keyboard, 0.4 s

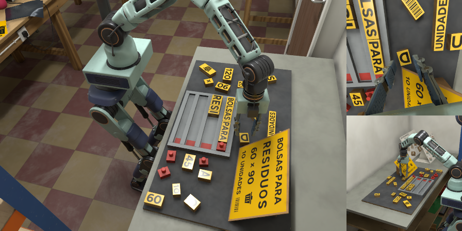R 198 787 601, 0 100 1, 100 0 -7, 45. Base. Camera 869, -6 75 66, 100 8 0

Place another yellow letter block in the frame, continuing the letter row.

> f10
